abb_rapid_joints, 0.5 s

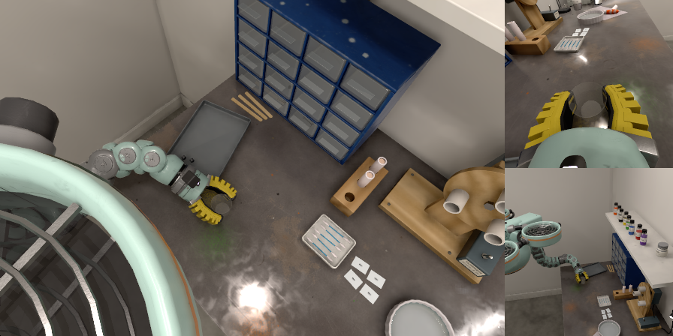R joints 42 3 -7 24 -77 -28 -109, 376 -364 41, -45 -79 -42, -87 48 2, 41. Torso joints 690. Camera 170 -402 699, 42 -4 -91, -2 -100 4
MoveAbsJ [41.9,3.1,-7.0,23.6,-76.8,-27.9,-109.3], vmax, fine, tool0;
g_MoveTo 40.7;
Set_torso [689.7];

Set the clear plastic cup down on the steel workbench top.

MoveAbsJ [42.2,3.0,-6.9,23.4,-76.5,-27.7,-108.2], vmax, fine, tool0;
g_MoveTo 35.5;
